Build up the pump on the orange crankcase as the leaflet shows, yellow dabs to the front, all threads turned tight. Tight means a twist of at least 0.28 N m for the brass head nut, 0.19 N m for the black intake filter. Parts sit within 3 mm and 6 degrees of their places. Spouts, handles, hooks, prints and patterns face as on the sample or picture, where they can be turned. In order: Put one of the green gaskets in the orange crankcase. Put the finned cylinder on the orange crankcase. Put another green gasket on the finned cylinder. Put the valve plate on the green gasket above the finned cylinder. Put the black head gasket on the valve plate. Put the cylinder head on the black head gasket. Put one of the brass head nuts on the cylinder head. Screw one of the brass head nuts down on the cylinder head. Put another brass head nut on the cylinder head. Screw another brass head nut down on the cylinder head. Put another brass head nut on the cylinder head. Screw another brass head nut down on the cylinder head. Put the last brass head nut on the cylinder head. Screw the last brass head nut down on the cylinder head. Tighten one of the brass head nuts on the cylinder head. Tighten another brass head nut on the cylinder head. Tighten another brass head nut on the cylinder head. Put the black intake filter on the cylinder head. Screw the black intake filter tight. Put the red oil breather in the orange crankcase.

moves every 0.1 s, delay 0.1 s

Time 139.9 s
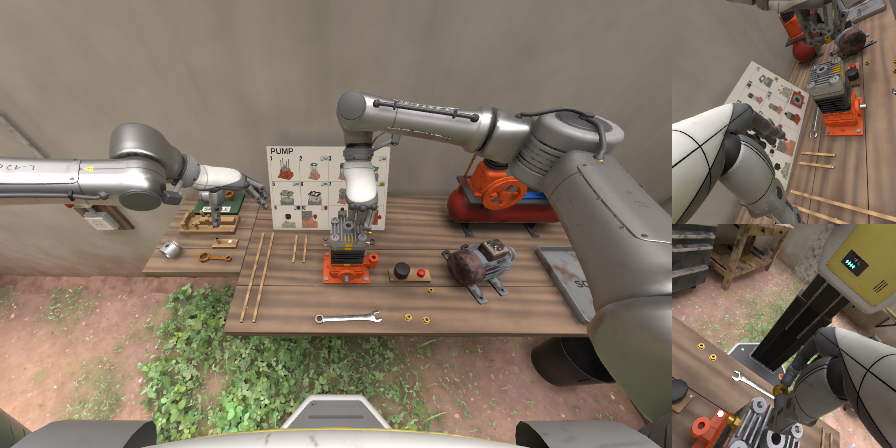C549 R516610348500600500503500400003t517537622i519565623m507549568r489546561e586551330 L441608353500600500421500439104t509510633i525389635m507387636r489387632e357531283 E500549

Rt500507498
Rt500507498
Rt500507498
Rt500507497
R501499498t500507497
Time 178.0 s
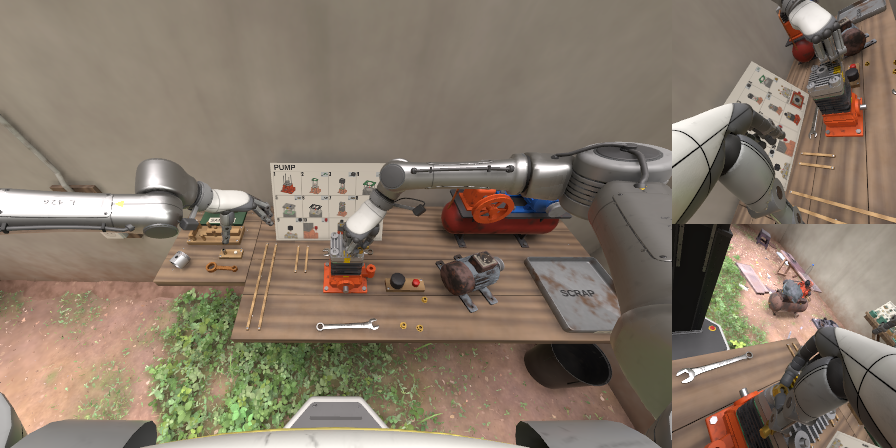C549 R516641349498600503413500451001t518539621i519565624m507547578r489544569e607558320 L441625353500600500421500439104t509510633i525389635m507387636r489387632e357542286 E500549

R502500498499544503500t501512496m500500497r500500497e525503482
R502500497499541503500t501512496m500500497r500500497e525532476
R501500497499542503500t501512496m500500497r500500497
R501500497500545502500t501513496m500500497r500501497
R501500497500550502500t501513496m500500497r500501497
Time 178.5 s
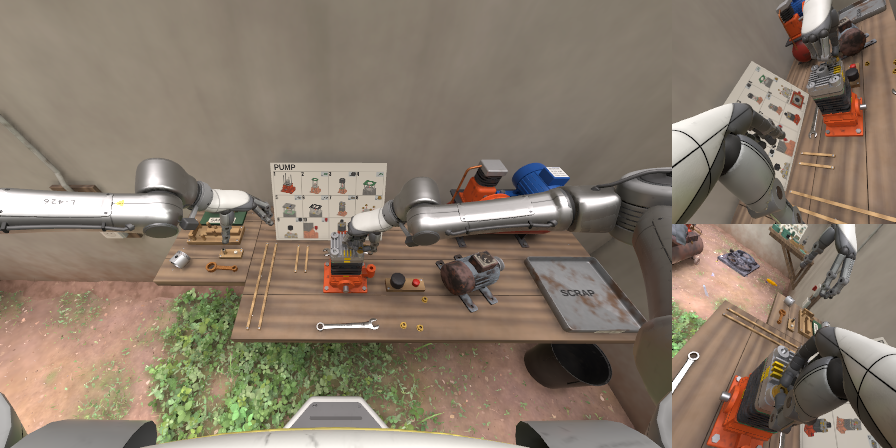C549 R517640349498600502404498528001t518539622i520564624m507547573r489544565e620566309 L441625353500600500421500439104t509510633i525389635m507387636r489387632e357541286 E500549

R500500497500554502500t501512495m500500497
R500500498500556502500t501512495m500501497r500501498
R500501498500557502500t501512495e464555495
R500501498499557501500t501513495m500501499r500501499
R500501498499550501500t501513495r499501499
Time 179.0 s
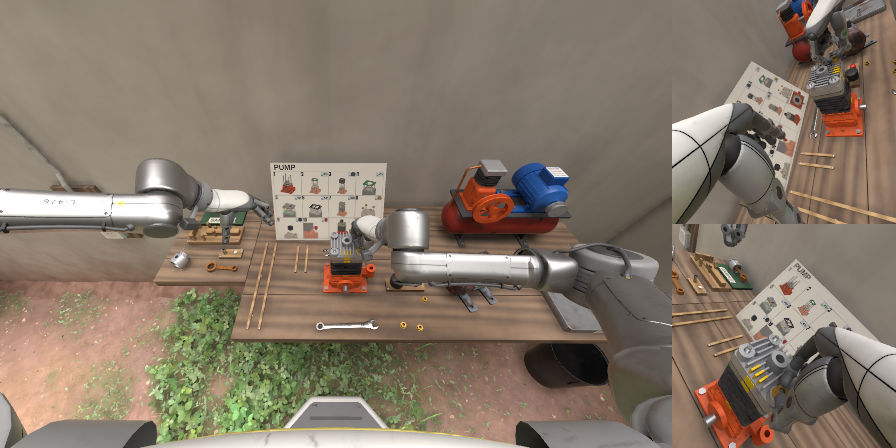C549 R517640349496600502465497594001t518539622i520563623m507548568r489545561e614597300 L441625353500600500421500439104t509510633i525389635m507387636r489387632e357542287 E500549

R500500498500530500500t501513495
Rt501513495i501487494
R500500499500502499500t501513495
Rt501513495
Rt501513495
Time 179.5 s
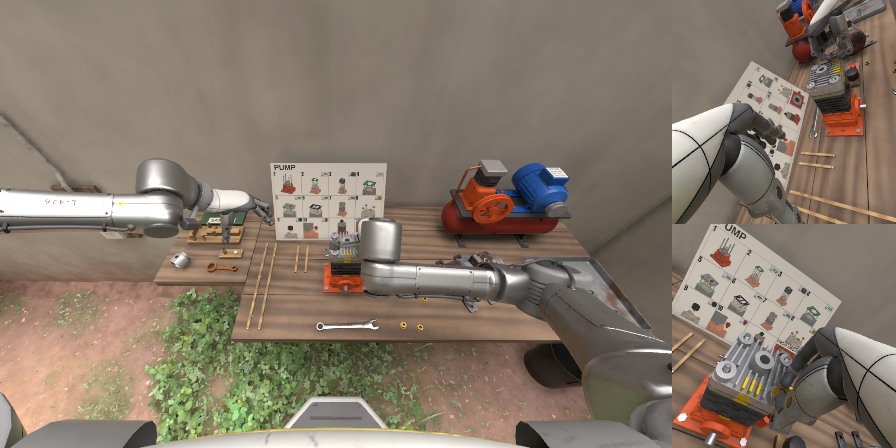C549 R517640348496600503511498599001t518538622i519563623m507548568r488546560e601608301 L441625353500600500421500439104t509510633i525389635m507387636r489387632e357542287 E500549

Rt501509497i502491496
R501500499501500500500t500502499i500498499
R501500499502499501500t500499500i500501500
R501498499501496501500
R501496499501489500500t500499500i500501500e513489501
R501497499502472499500e529475500
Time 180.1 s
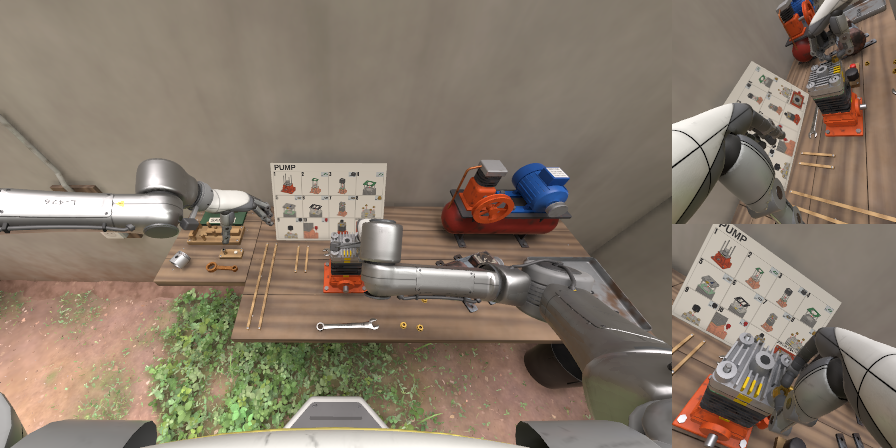C549 R517640348496600504509496600004t517537622i519565624m507548568r488546560e602607300 L441625353500600500421500439104t509510633i525389635m507387636r489387632e357542287 E500549

R501499500502457498500t499496500i499503500
R502499500502449498500i499504500m500499503r500499503
R502498499502447499500e537450501
R502498500502447500500t500498500i500502500m500499506r500498505
R501498500501448499500m500500506r501499506
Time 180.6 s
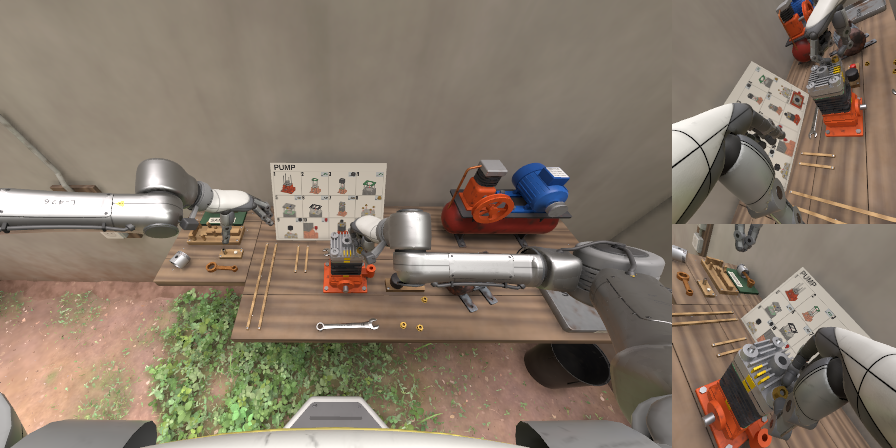C549 R516640348497600504442495581009t517533622i518569624m507548570r488545562e618590300 L441625353500600500421500439104t509510633i525389635m507387636r489387632e357542287 E500549

R500498500501450499500m500500507r501499506
R500497500501452500500m500500505r501499505
R501497501501458500500r500499503
R501497503502463499500m500500502
R500498501502462498500r500500501e476487519
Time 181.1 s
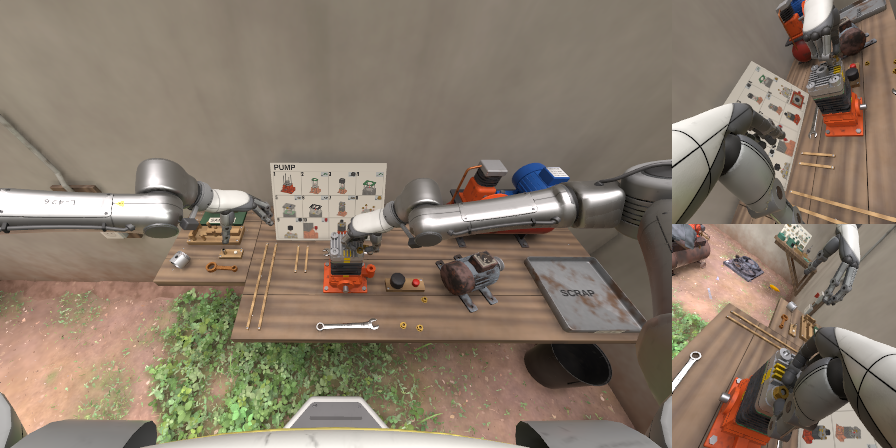C549 R517640348496600504401495510010t517532622i518570624m507547579r490543570e618556313 L441625353500600500421500439104t509510633i525389635m507387636r489387632e357542287 E500549

R499498498501457498500
R499498496501453498500m500500501
R499498498501449498500
R499499498501447498500e458513521
R498500497501447497500
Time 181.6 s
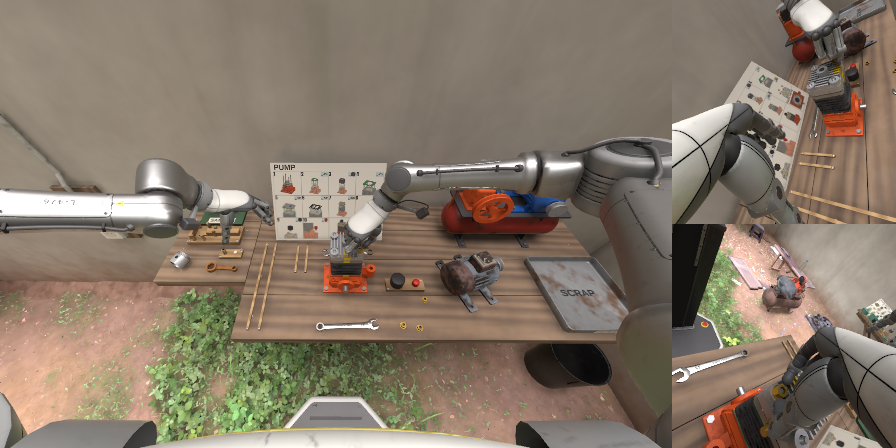C549 R516640349495600505421500439010t517532622i518570624m507547580r490543571e605557321 L441625353500600500421500439104t509510633i525389635m507387636r489387632e357542286 E500549

R498500498502447497500e451504520
R499501497502447497500
R500500498502458497500
R501499498501477498500
Re489497504
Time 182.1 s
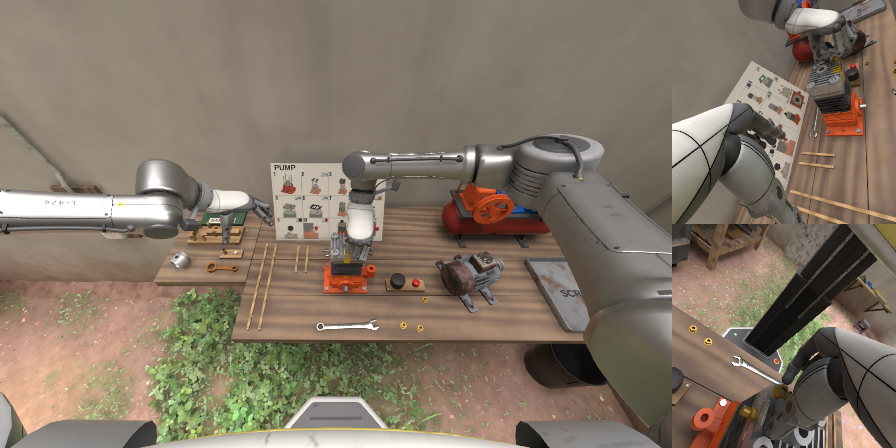C549 R516641348494600504497504400010t517532622i518570624m507547580r490543571e586560329 L441625353500600500421500439104t509510633i525389635m507387636r489387632e357542286 E500549

hold
R501500499
hold
Rt500503500i500497500
R500499498500501499500t501505500i501495500
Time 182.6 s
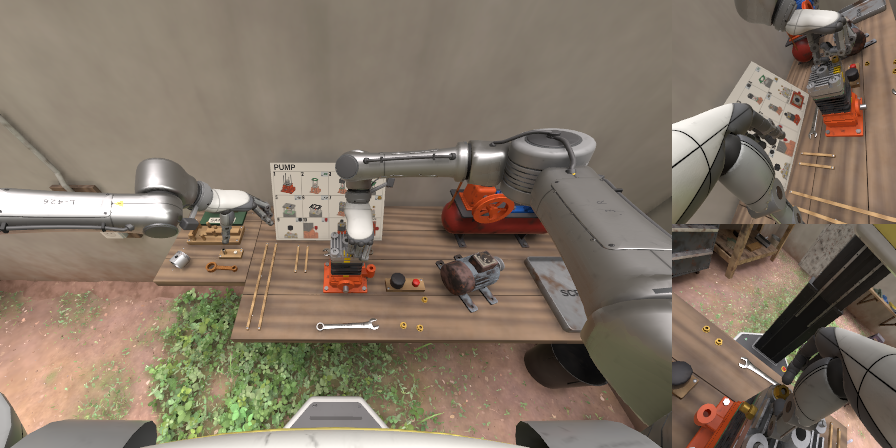C549 R516640348495600504503504400010t517532622i518570624m507547580r490543571e583559330 L441625353500600500421500439104t509510633i525389635m507387636r489387632e357541286 E500549

R501499498500503500500
R501499499500506500500t501505500i501495500
R502499499499518501500t501504500i500495500
R502500499499535502500t500502500i500498499
R502500500498547502500t501507497i501493496m500500498r500500498e536501487
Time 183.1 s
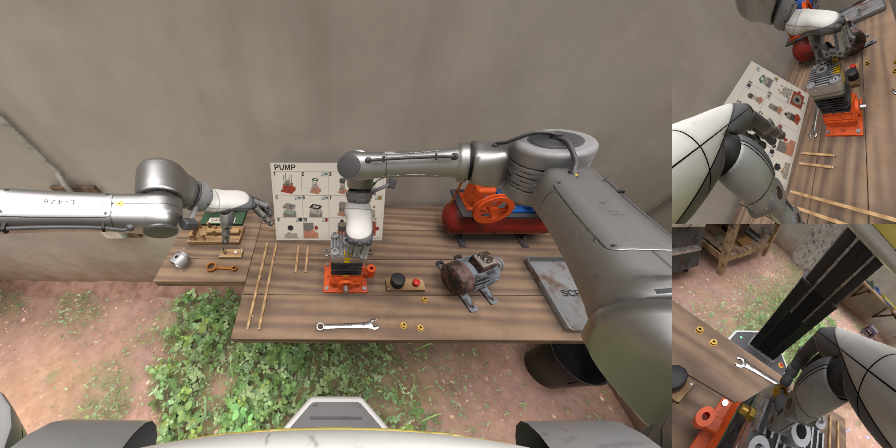C549 R516640348496600504491504400002t517537622i519565624m507547580r490543571e586559330 L441625353500600500421500439104t509510633i525389635m507387636r489387632e357541286 E500549

R502500500498551503500t501512495i502488493m500500496r500500497
R502499499498552503500t501514494i502486493r500500497
R503499499498553503500t501514495m500500497r500500497e542493479
R503500499498550503500t501513496m500500497r500500497
R503500499499546503500t501513496m500500497r500500497
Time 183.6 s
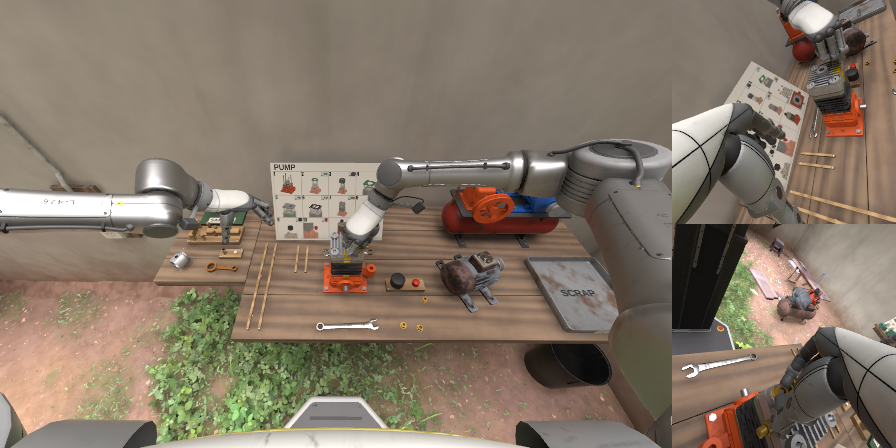C549 R516640349497600504418500443001t518538621i519564623m507547576r490543568e605557321 L441625353500600500421500439104t509510633i525389635m507387636r489387632e357541286 E500549

R503500499499543503500t501513495m500500497r500500497
R502500498499540503500t501513495m500500497r500501497e523512482
R501500497498538503500t501512495m500500497r500501497
R501500497498543503500t501513495m500500497
R501500497499549503500t501513495m500501497r500501498
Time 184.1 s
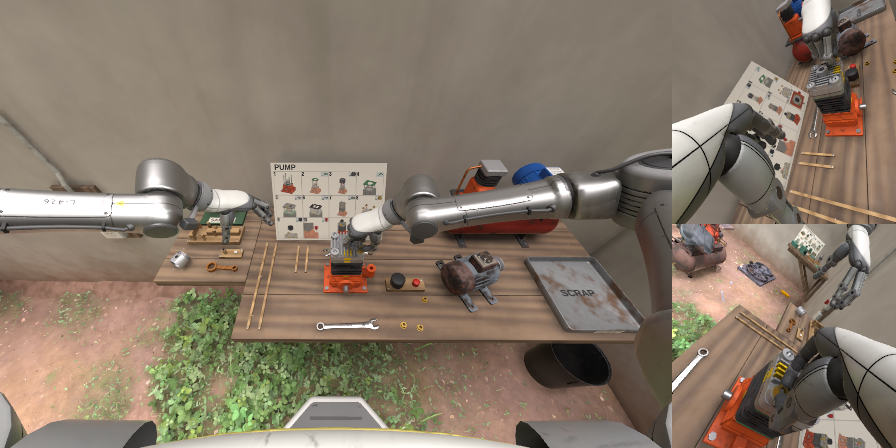C549 R517640349497600503401496514001t518539621i519564623m507547571r490544563e618559312 L441625353500600500421500439104t509510633i525389635m507387636r489387632e357541287 E500549

R501500497500552503500t501513496
R501500497500553503500t501513496i503486493m500501498r499502499
R500500498499553502500t501513495
R500500498499554502500t500512495
R500500498499553502500t500512495e456548500
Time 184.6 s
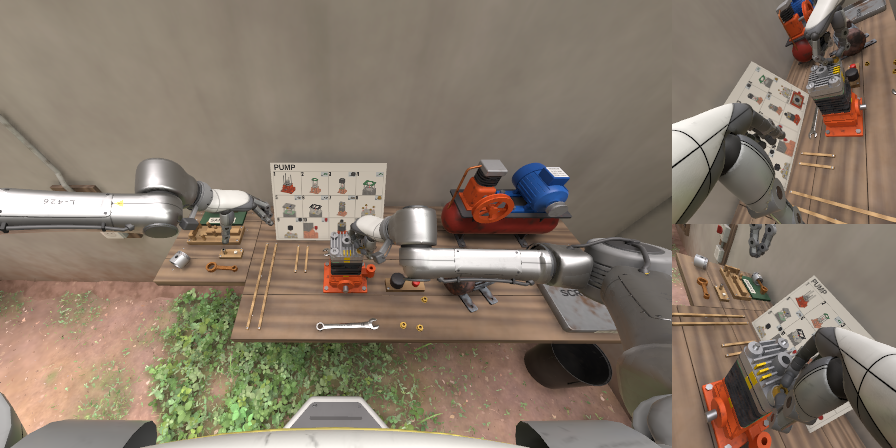C549 R517640349496600503448495585001t518539622i519564623m507548568r489546560e618592299 L441625353500600500421500439104t509510633i525389635m507387636r489387632e357541287 E500549

R500500498499549502500t500513495e455533508
R500500498499532500500t500513495
R500500498500514499500t500513495
Rt500513495
Rt500513495
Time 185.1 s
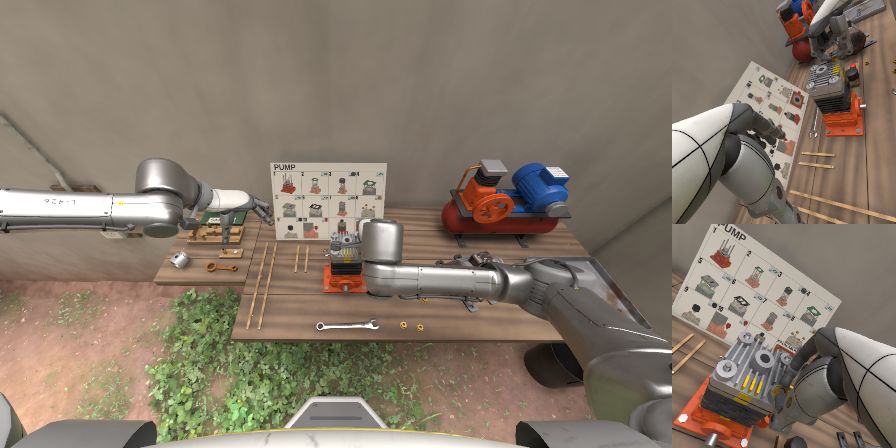C549 R517640348495600504511497599001t518539622i520564623m507548567r489547560e602607301 L441625353500600500421500439104t509510633i525389635m507387636r489387632e357541287 E500549

Rt500510497i501490495
Rt500503499i500496498
Rt500499500i501500500
Ri501500500
R500498499t500499500i500501500
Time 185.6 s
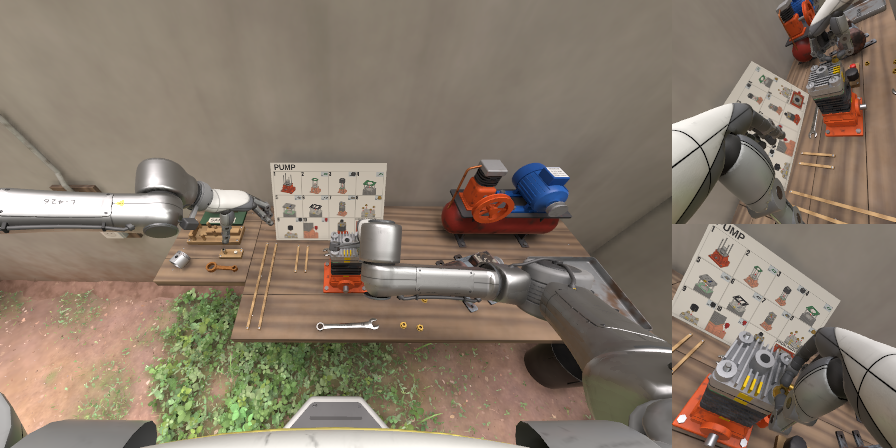C549 R517641348496600504511496599003t518537622i520565624m507548567r489547560e602607301 L441625353500600500421500439104t509510633i525389635m507387636r489387632e357541287 E500549

R501491499500498500500t500499500
R502484498500494500500t499497500i499502500
R508486492500485500500t499493500i499506500m500499504r500499503e523482498
R515494486500476500500i499506500m500499506r500499506e540476489
R520503482500469500500t499495500m500500507e550473480
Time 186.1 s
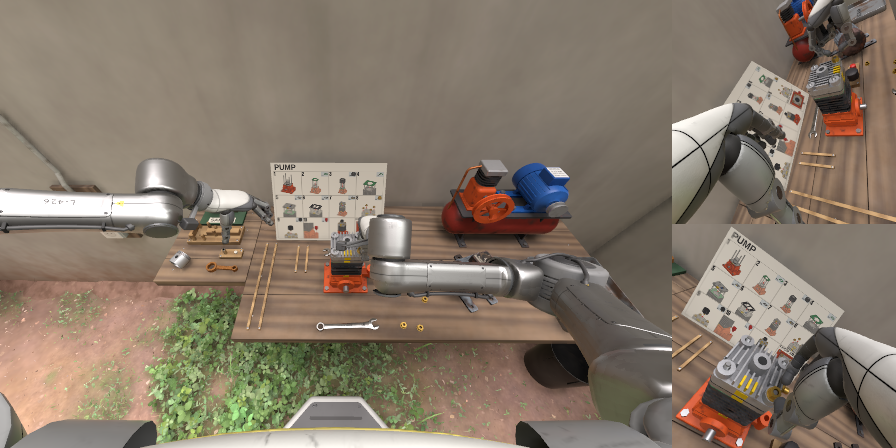C549 R519636346496600503497496600010t517532622i519570624m507548570r489546562e606604301 L441625353500600500421500439104t509510633i525389635m507387636r489387632e357542286 E500549

R522510480499465500500i499502500m500500507r500499506e550471475
R521514481499463500500m500500506r501498505e546468474
R520515481500463500500m500499505e540465477
R520516481500464500500r500499502
R520516481500464500500r500500501
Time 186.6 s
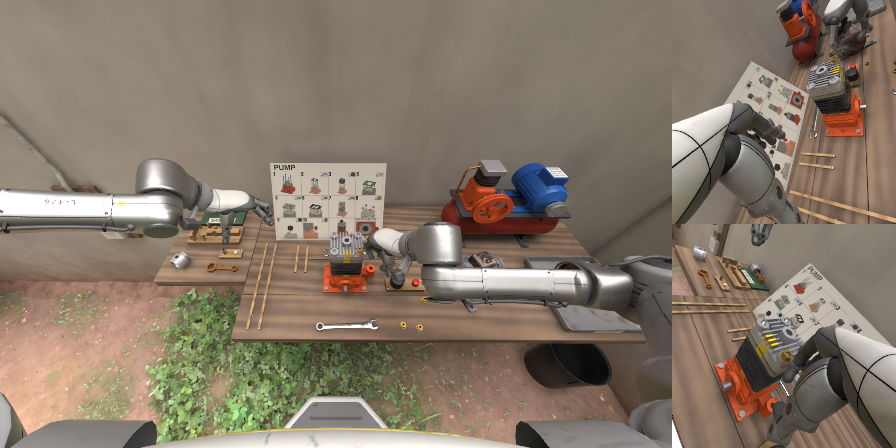C549 R528642337496600501440497580015t516529622i518573624m507547580r489543570e628589290 L441625353500600500421500439104t509510633i525389635m507387636r489387632e357542287 E500549

R519517481499463500500
R519517482499463500500
R519518483499464500500
R518518483500464500500
R517519484500465500500
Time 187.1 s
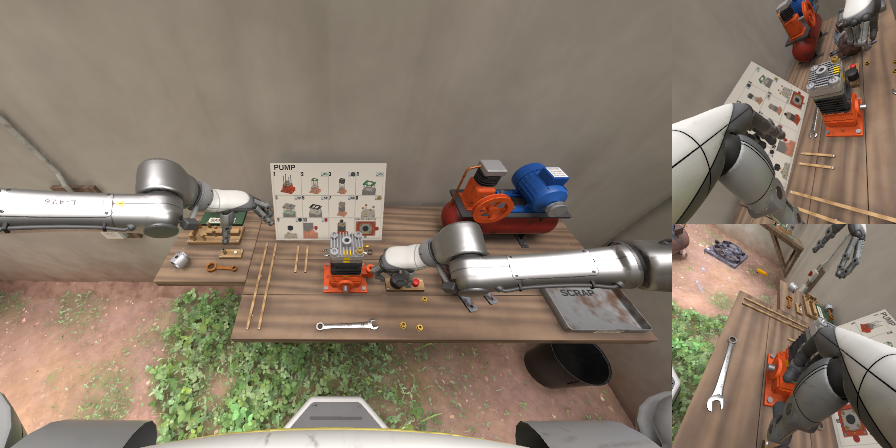C549 R537652328498600498404498528014t516529622i518573624m507546580r489544571e636569290 L441625353500600500421500439104t509510633i525389635m507387636r489387632e357542287 E500549

R516519485500466499500
R516519487500467499500
R515519488500468498500
R512520487500467499500
R511523486499465499500e487525511
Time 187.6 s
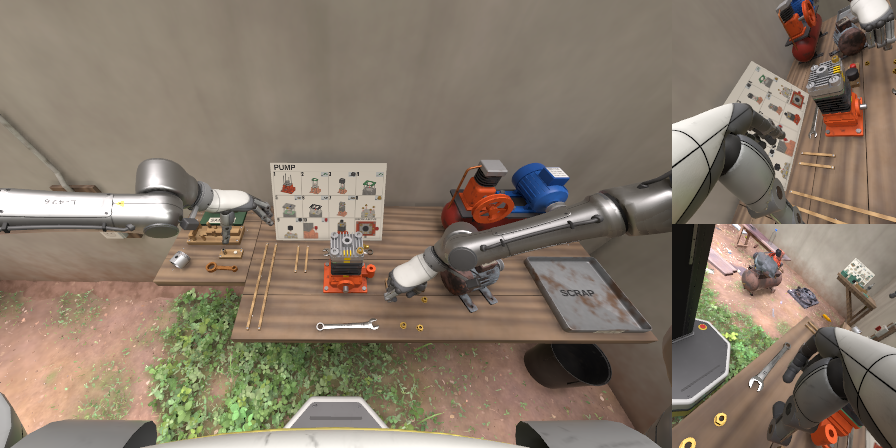C549 R545662321500600499404499471014t516529622i518573624m507546580r489544571e627550305 L441625353500600500421500439104t509510633i525389635m507387636r489387632e357542287 E500549

R511525487499464500500e483527513
R510526489500463499500e480524515
R508528490500463499500e477524516
R507529492501464499500e472524518
R505528494500466499500
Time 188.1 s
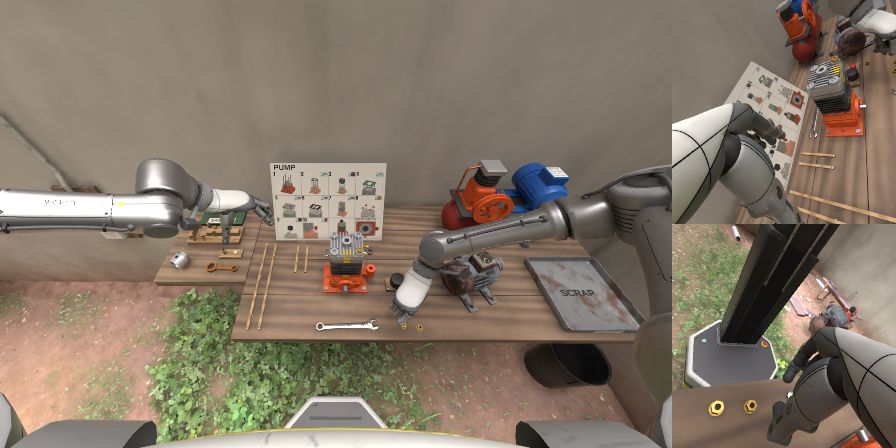C549 R550675316500600499440499420014t516529622i518573624m507546580r489544571e619562311 L441625353500600500421500439104t509510633i525389635m507387636r489387632e357542287 E500549

R503524496500469499500
R502520497500475500500
R502516498501480500500
R502511499501487500500
hold
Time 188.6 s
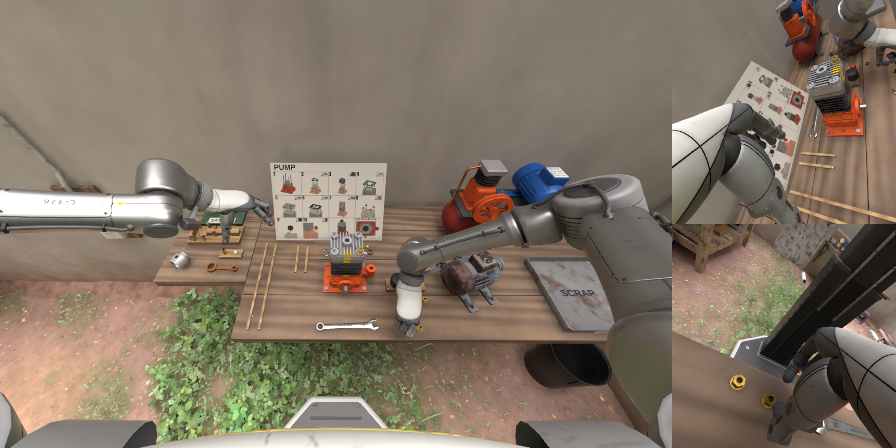C549 R551686315500600500482500402014t516529622i518573624m507546580r489544571e607572317 L441625353500600500421500439104t509510633i525389635m507387636r489387632e357541286 E500549

hold
hold
R500504498500503500500
R500509498500506500500
R500512499500507500500
R500512499500506500500e497508499
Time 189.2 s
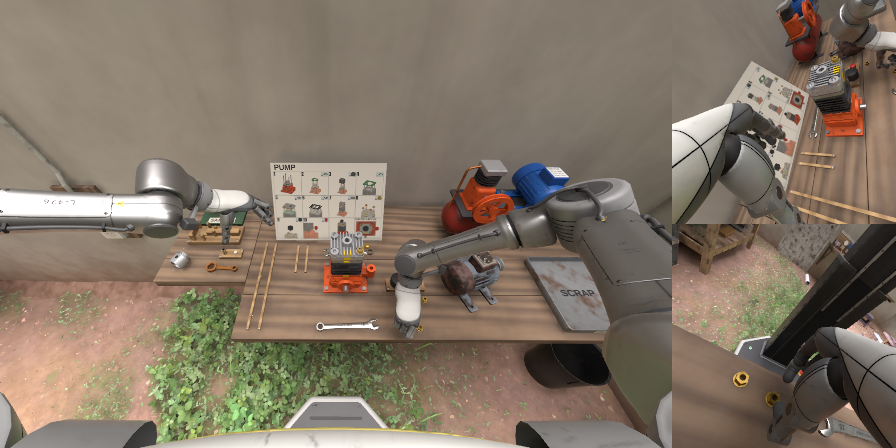C549 R551689315500600500481500402014t516529622i518573624m507546580r489544571e606574317 L441625353500600500421500439104t509510633i525389635m507387636r489387632e357541287 E500549

R500512499
R500510499501501500500
hold
R501501499
hold
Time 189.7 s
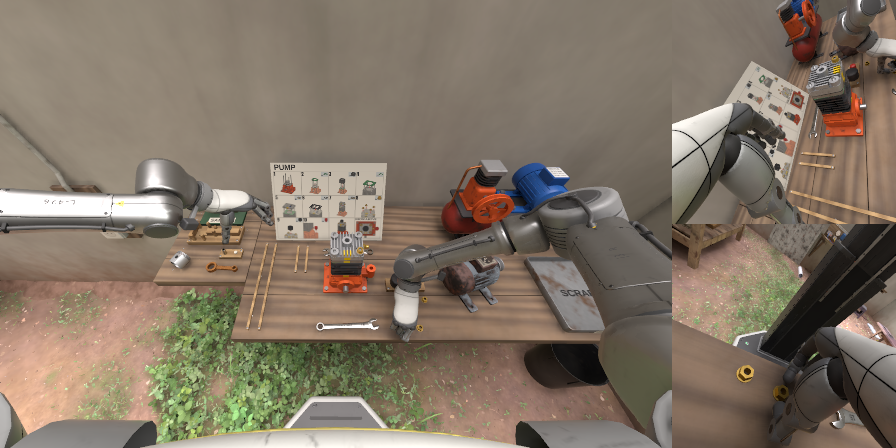C549 R551694315500600500475500403014t516529622i518572623m507546580r489544571e605578316 L441625353500600500421500439104t509510633i525389635m507387636r489387632e357541287 E500549

hold
Rt500503500i500497500
Rt500504500i500495500
Rt501504500
Rt501504500i501496500
Rt501504500i501496500
